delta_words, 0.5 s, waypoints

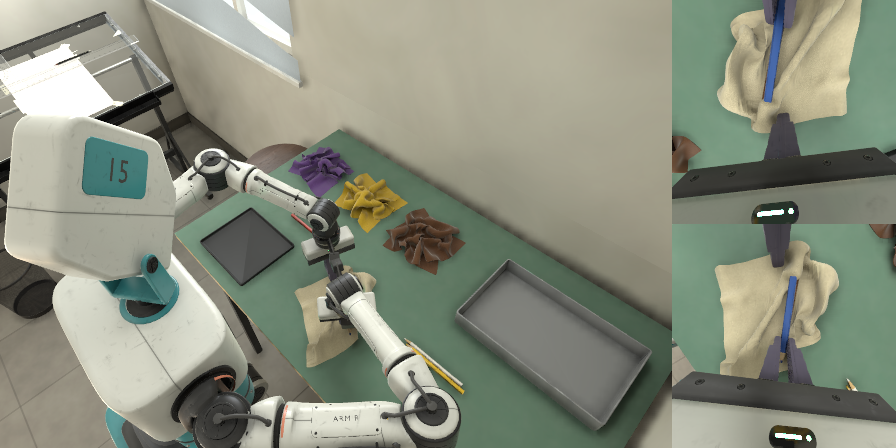R -42 1002 524, -1 97 24, 100 0 6, 13. L -85 1011 673, 0 100 0, -92 0 -39, 0. Base. Camera 1025, -6 76 65, 100 7 0

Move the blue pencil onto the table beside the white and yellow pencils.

R right 2 up 7 near 33 tipaway 0 close 3 L down 1 B500500500
